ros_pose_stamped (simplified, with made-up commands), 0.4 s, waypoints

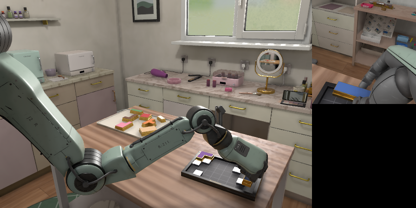R 458 -593 58, 45 -12 -89, -27 -96 -1, 7, tips 21 37 149, 22 73 151, 8 54 76, -13 52 67. Base. Camera -239 -572 520, 87 37 -33, 39 -92 -3
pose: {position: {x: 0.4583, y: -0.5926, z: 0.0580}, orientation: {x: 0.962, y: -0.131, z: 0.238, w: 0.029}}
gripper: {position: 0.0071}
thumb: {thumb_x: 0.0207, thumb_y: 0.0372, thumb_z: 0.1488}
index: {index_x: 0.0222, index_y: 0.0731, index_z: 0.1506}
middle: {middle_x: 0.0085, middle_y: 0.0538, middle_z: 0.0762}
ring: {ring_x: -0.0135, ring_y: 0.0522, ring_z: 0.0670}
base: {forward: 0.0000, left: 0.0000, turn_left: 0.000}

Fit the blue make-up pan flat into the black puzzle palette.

pose: {position: {x: 0.4591, y: -0.5944, z: 0.0460}, orientation: {x: 0.970, y: -0.107, z: 0.219, w: 0.016}}
gripper: {position: 0.0000}
thumb: {thumb_x: 0.0222, thumb_y: 0.0532, thumb_z: 0.1442}
index: {index_x: 0.0237, index_y: 0.0576, index_z: 0.1455}
middle: {middle_x: 0.0085, middle_y: 0.0538, middle_z: 0.0761}
ring: {ring_x: -0.0135, ring_y: 0.0522, ring_z: 0.0669}
base: {forward: 0.0005, left: 0.0000, turn_left: 0.000}
